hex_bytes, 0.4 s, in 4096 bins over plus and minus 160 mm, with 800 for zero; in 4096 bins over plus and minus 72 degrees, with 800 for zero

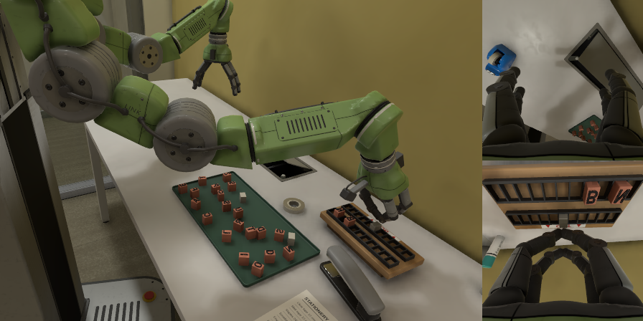R 334 418 575, 41 89 20, -45 0 90, 0, tips 18 -6 146, 18 3 145, -18 5 146, -18 -4 146. L -66 342 1149, 0 100 0, 95 0 -31, 126, tips 18 74 147, 18 -74 147, -18 -74 147, -18 74 147. Base. Camera 504, 3 48 88, 100 -6 0

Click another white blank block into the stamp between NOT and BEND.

83D85C7D3803801806FFF80071288A80092B8E48009248E48006D88EF8007FB7FF800800800000800800800800800800800800800800800800800800800
